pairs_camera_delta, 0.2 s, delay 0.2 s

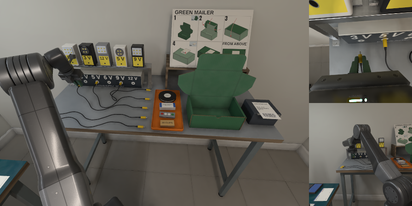R -456 -113 908, 2 45 89, 100 3 -3, 11. Base. Head -47 39. Camera 536, 0 -78 -63

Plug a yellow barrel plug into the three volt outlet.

position x=+3 y=-4 z=+19 rotation rx=+0.2 ry=+1.1 rz=+0.9 grip=-10 | base forward=+0 left=+0 turn_left=+0.0
